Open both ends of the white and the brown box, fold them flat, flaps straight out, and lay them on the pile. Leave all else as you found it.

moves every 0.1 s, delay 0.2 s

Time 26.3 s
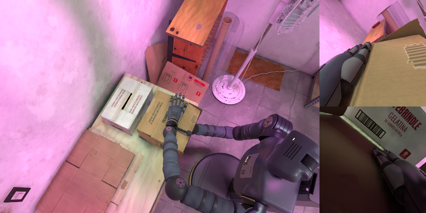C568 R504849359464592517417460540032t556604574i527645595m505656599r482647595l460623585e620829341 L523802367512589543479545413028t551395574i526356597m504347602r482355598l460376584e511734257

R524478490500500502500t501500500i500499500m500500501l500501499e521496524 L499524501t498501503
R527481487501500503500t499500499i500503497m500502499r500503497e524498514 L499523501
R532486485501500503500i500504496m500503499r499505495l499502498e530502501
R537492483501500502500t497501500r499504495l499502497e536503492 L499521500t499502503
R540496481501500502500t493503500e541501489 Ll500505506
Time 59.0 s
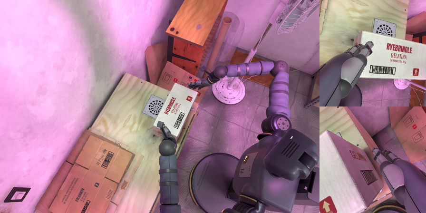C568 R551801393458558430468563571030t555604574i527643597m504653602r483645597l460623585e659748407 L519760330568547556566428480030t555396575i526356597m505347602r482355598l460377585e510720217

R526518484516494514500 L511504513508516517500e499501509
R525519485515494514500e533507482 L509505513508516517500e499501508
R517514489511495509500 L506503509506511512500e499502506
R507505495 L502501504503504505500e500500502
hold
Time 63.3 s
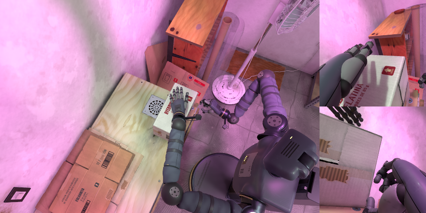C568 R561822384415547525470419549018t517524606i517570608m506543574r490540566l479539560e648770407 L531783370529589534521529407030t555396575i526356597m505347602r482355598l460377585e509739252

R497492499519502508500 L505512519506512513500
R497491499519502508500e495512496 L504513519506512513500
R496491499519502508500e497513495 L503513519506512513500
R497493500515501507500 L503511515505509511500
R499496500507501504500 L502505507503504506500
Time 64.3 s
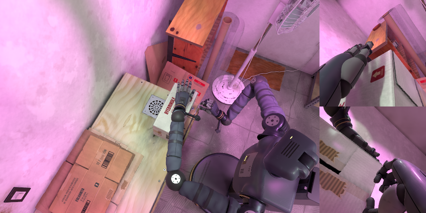C568 R558814384411509544492400504018t517524606i517570608m506543574r490540566l479539560e643780404 L533793385510590543479544413030t555396575i526356597m505347602r482355598l460377585e514756265

R486503509 L499528503
R486503508 L499524502e504515503
R489502506 L500517500e502508500
R492501505 L500517499t499500500e502508501
R493501504 L500519499t499500501
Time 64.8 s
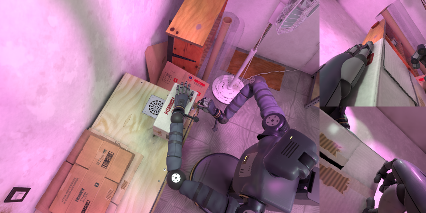C568 R553815387410509544492400504018t517524606i517570608m506543574r490540566l479539560e640781404 L533802386510590543479544413029t556396574i526356597m505347602r482355598l460377585e515762266

R492501505 L500519500t499500502
R492503505 Lt499500502r500499499l500501502
R495506503 Lt501501502r500499498
R496510503i500500501 Lt501502502
R496511503 Lr501501501l501502503
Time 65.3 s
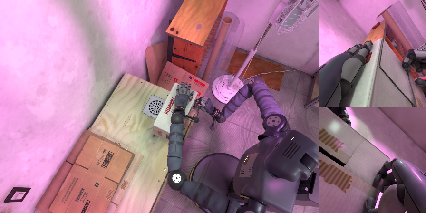C568 R550815388410508544493400504018t517524606i517570607m506543574r490540566l479539560e639781404 L534802386511589544479545413028t554395573i526356597m505347602r482354597l460376583e515763266

R496511503 Lt501502503r501500500l501503503
R496511503i500499501 Lt500502503r501502501l501503504
R496512504499500498500i500497501 Lt499501503r500501500l501503503
R496513504498500496500i500494500 Lr500501500l501502501
R497513504497500492500i501491500 Lr499500499
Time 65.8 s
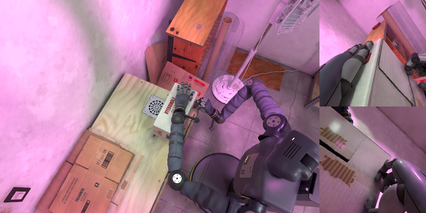C568 R550819388410507543494400503021t517524606i516575608m506543574r490540566l479539560e637784402 L534802386510589544479545413029t555395574i526356597m505347602r483355597l460377585e515763266

R497513504495500488500i501488499 Lt502502502r500500498l500501500
R498512504493500485500i502484498e508486506 Lr500500498l500501500
R499511504492500483500i502480497 Lr500500498l500501500
R501511503492500483500i503478496 Lt503503502r500499496l500501499
R504512501492500484500i503475495 Lr500498495
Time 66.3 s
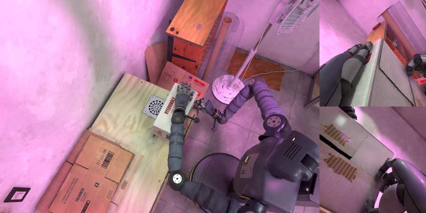C568 R552821387411520542482402508025t517523606i515583610m506543574r490540566l479539560e640781404 L534802386510589545479546414028t554395574i526356597m505347602r482355598l460378586e515763266

R508513499493500487500i504473493 Lt504503502r499498495
R511514498i504470491 Lr500500501l500501499
R511515498i505468490 L499519501t502503503r500500502l499499498
R506515500498500496500i505468488 Lt502503503r500502504l500502502
hold
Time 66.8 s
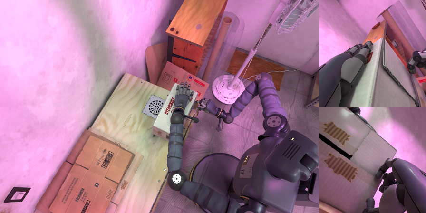C568 R556821385417538540465408517025t517523606i515584611m506543574r490540566l479539560e647774406 L533802386512589544480545413029t555396574i526356597m505347602r482353594l461377583e515764266

Ri505470487 Lt504503503l500503504
Ri506471487 Lt505503503
Lt504503503l499502504
Ri505472487 Lt502503503l500502504
R498509501500500498500t500497500i499491498 Lt503503503
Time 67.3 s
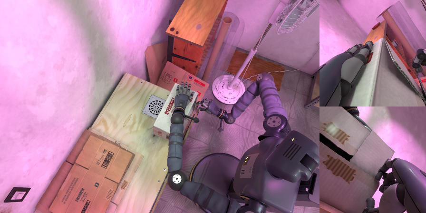C568 R557820384417538540466408517023t517524606i516579608m506543574r490540566l479539560e648774406 L533802386512589544480545413029t556396574i526356597m505347602r482355597l460377583e515764266

R496493502503500504500t499499500i498495500m500500498r500500498l500500498 Lt503503503l501503504
R494485505505500509500t500496500i500498501m500500501r500501500l501500500
R490489508507500513500t500497500i500502501m500500501r500500501
R487500508507500513500t500497500i500503501r500500501l500500501e479514497
R484505508506500513500e475516496
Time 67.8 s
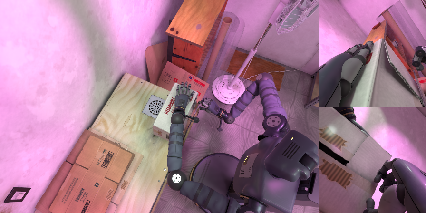C568 R556816385414531541472405514021t516522606i517572607m507543573r490540565l479539559e648774406 L534802386511589544480545413029t556396574i526356597m505347602r482355597l460377585e515763266

R487508507505500511500
R493513504
R497517503
R497518503 Lt502503503
R500516501498500497500
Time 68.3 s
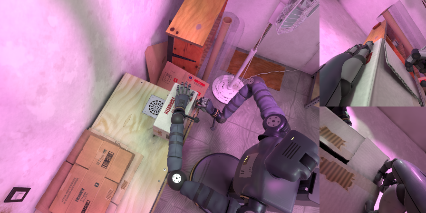C568 R551817388410508543493400503025t517519606i517575607m506543574r490540566l478539560e638782403 L533802386511589544480545413029t556396574i526356597m505347602r482355597l460377585e515763266

R506512498496500492500i500496500 Lt502503503
R510508497494500488500i500491499
R513507496494500486500i501487498
R513508496494500486500i501485497 Lt501503504
R512508496494500487500i502483496
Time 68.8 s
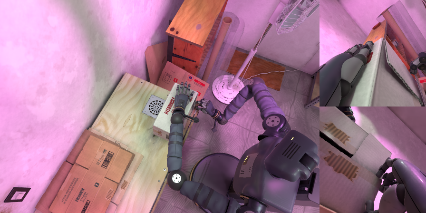C568 R553822386411517543485402508031t516519606i515585609m506543574r490540566l478539560e640782403 L533802386511589544480545413029t556396574i526356597m505347602r482355597l461377585e515763266

R513510495494500488500i502481495
R513512496495500490500i503479494 Lt500502503
R512514496496500492500i503477493 Ll499504503
R511515497i504476492
R509516498i504475491 Lt500502503
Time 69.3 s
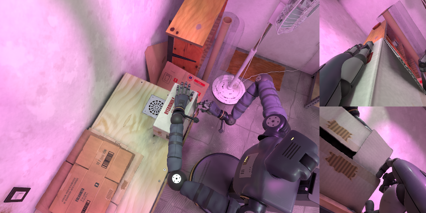C568 R560823383417538540466407516031t516519606i515585610m506543574r490540566l478539560e648776405 L533802386511589544480546413030t556396574i526356597m505347602r482355597l461377585e515763266

Ri504475491 Ll499504504
Ri504475491 Lt499502503l499504504
hold
Ri503480494 Lt499501503
Ri502486497 Lt502502503
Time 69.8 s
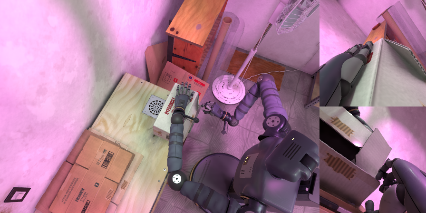C568 R564825382418540540464408518026t516519606i517575605m506543574r490540566l478539560e650776405 L533802386511589544479546414029t555396574i526356597m505347602r482355597l460377584e515764266

Ri501491499 Lt501502503l499503504
Ri500494500 Lt501502503
R501508501499500497500i500496501 Ll501503504
R505513499497500493500i500498501e500497501 Lt502503503
R508519498495500489500i499499501
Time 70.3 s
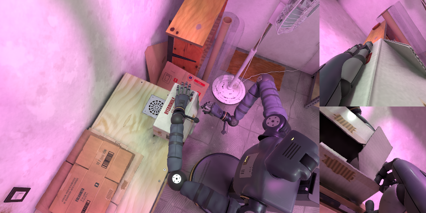C568 R564826382418541540463409518020t516519606i518565604m507543574r490540566l478539560e650776405 L533802386511589544479546413029t554396574i526356597m505347602r482355597l459377585e515763266

R508522498494500487500i500499501 Ll502502503
R507523499493500486500i500498500 Lt502503503
R505524500493500485500i500497500 Lt501502503
R502524501493499485500 Ll500502503
R501524502492499484500 Ll500503503
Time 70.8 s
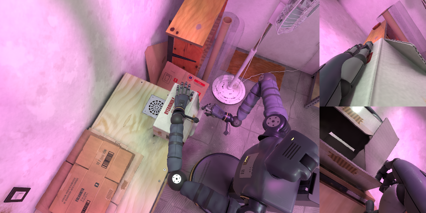C568 R568832380426557536448418525025t516519606i517573608m507543574r490540566l478539560e652773405 L533802386511589544480546413029t555396574i526356597m505347602r482355597l460377585e515763266

R501522503492500485500i500495500m499501502 Lt502503503l500504504
R504515506495500491500 Ll501504504
R506509509 Ll501503503
R508509512i500497501
R510508513 Lt501502503l500502502
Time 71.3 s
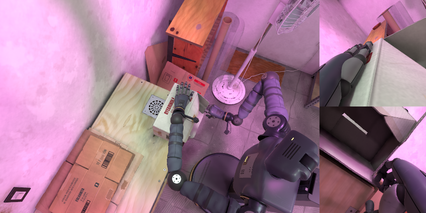C568 R570840379440575528433434532025t516519606i517574606m506544575r490540566l478539560e655770406 L533802386511589544480546413029t555396574i526356597m505347602r482355597l460378586e515763266

R513507514i500496501
R517505512
R520497502i500499500 Lt502503503
R520492491i500503500
R513492483500500499500
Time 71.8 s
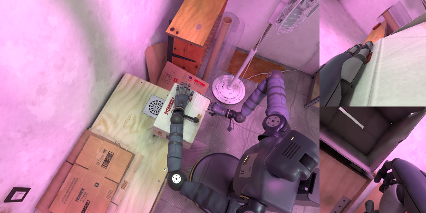C568 R576841384441576528432435533024t516519606i517571608m506544575r490540566l478539560e660766405 L533802386512589544480546413029t555396574i526356597m505347602r482355597l460377585e515763266

R502495478 Lt501502503
R489498472i500501500e479518503 Lt502503504
R481500467 Lt500502504
R476501464 Lt502503503
R475502463
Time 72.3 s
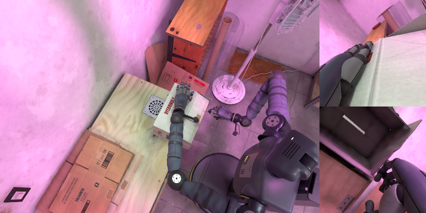C568 R581838373442576528431435533026t516519606i517574608m506544575r490540566l478539560e660767405 L533802386512589544480545413029t555396574i526356597m505347602r482355597l460377585e515763266

R474501464e460536491
R477501469e464530490
R487501483 Lt501502504
R496502496 Lt502503504
Lt500503504
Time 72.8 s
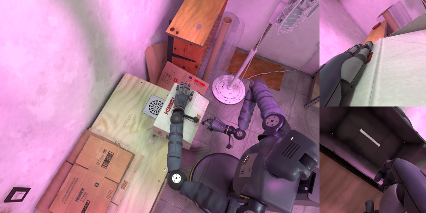C568 R568837353442576528431436533026t516519606i517575608m506544575r490540566l478539560e640786402 L533802386512589544480545413029t555396574i526356597m505347602r482355597l461377585e515763266

Lt501503503
Lt502503503
hold
R499501502 Lt503503504
R498502503 Lt502503504
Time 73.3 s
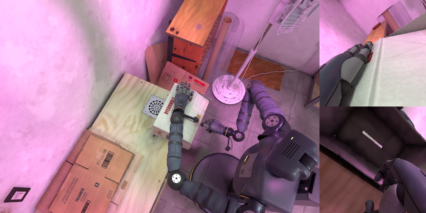C568 R568838352442576528431436533026t516519606i517575608m506544575r490540566l478539560e639787401 L533802386512589544480545413029t555396574i526356597m505347602r482355597l461377585e515763266

Lt499502503
R498502503 Lt500502503
hold
Lt498501503
Rt503501501i499503501 Lt499502503
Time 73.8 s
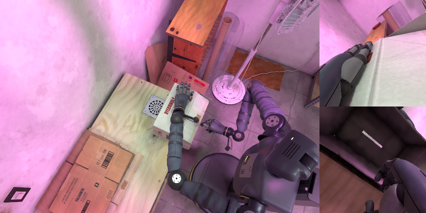C568 R567838352442576528431436533026t516519606i517575608m506544575r490540566l478539560e639787401 L533802386512589544480545413029t554396574i526356597m505347602r482355597l460377585e515763266

Rt520512504i499517506m500500513r500500502l500500501 Lt499502503
Rt542531499i501542505m498522542r499507531l500500513 Lt498502503
Rt547550486i505553496m498573547r495546554l493518538 Lt497501503
Rt530561471i507548483m499603515r493591536l484559539 Lt497500503l500502503
Rt501558466i509527483m501582488r494593502l478579512
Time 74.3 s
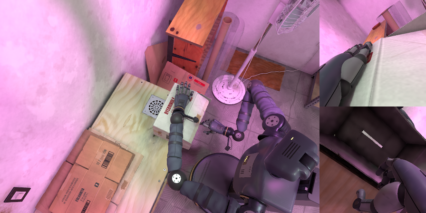C568 R567838353442576528431436533027t548537610i516605615m505552606r488540585l479538568e639787401 L533802386512589544480545413029t553395574i526356597m505347602r482355597l460377585e515763266

Ri507512490m500563477r495559478l487560491 Lt499501502
Rt489516490m500516487r499521484l495529483 Lt502503502l501503504
Rt491504500m500507492r499508492l501510491 Lt503503502r501500500l501504505
Rm500504496l501505495e504502499 Ll500505505
Rt496501501r500502498e513505496 Lt502502503l500506506
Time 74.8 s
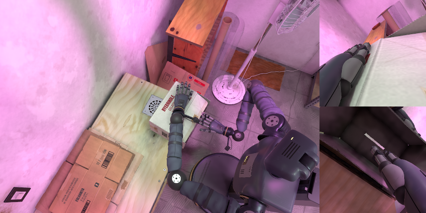C568 R567838353442576528431435533029t560603573i527643597m505650606r483642600l459620589e639787401 L533802386512589544479545413027t549394574i526356597m505347602r482354597l461377585e515763266

R499501501e521508494 Lr500501501l499502502
Re523508493 Lt501502502l499503502
Re522508493 Lt503502502l499501501
Re521507492 Lt505503502l499502502
Re520508491 Lr499501501
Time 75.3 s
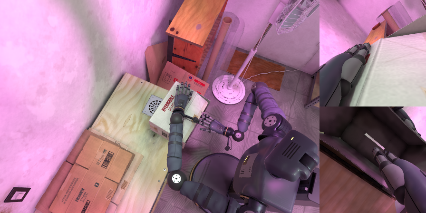C568 R567838352442577528431436533030t556604574i527643597m505654602r482645597l460623585e647790399 L533802386512589544479545413027t549394574i526356597m505347602r483355597l460377585e515764266

Re519507491
Re519507490 Lt505503502
Re519507489 Ll499503503
Re519508488
Re514506490
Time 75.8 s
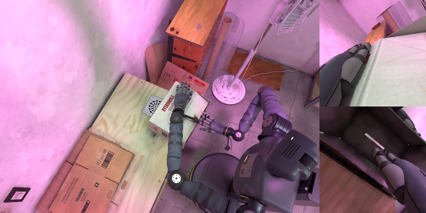C568 R567838353442577528431436533030t556604574i527643597m505654602r482645597l460623585e658793394 L533802386512589544479545413027t549394574i526356597m505347602r483355597l460377585e515764266

hold
hold
R496501503 Lt506503502r499501502
R480499508498503498500 L501524500
R463497514497505496500 L501527500
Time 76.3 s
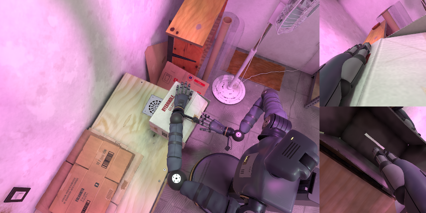C568 R567838353442576528431436533030t556604574i527643597m505654602r482645597l460623585e663796391 L533802386512589544479545413028t550394574i526356597m505347602r482355597l460377585e515764266

R454496517497506495500 L500528500t504503502
R453496518497506495500 Lt505503502
R454495518497506496500e462513497 Lt505503502r500502501
R454495518497506496500e459510497 Lt506504502l499504504
R453496518497506495500e459509495 Lt506504502r500502502
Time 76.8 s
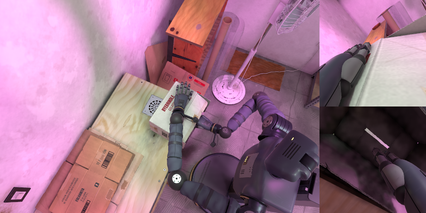C568 R547836360451582530430442543030t556604574i527643597m505654602r482645597l460623585e651803389 L533802386512589544480546413027t550394574i526356597m505347602r482354597l460377585e516764266

R454497518497506495500e460507493 Lr500503502
R463497515498504497500e469503495 L501528499t506503502r499502501
R474499513499503498500e479501497 Lt505503502r499503502
R482501511e487500499 Lt504502501r498502500l498503503
R486502510499500500500 Lr498502501
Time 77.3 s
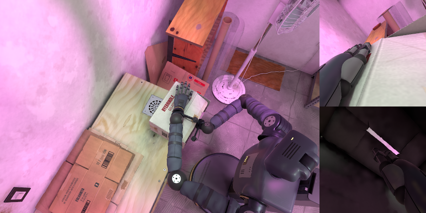C568 R525833367460586530431450552030t556604574i527643597m505654602r482645597l460623585e630806386 L533802386512589544480546414028t550395574i526356597m505347602r483355597l461377585e516764266

R488502509 Lr498500498
R488502509499500499500 Lt504502502r499501499
R488502509m500497503
R487502510498500498500 Lr500502501
R487504511m501498501 Lr500501501
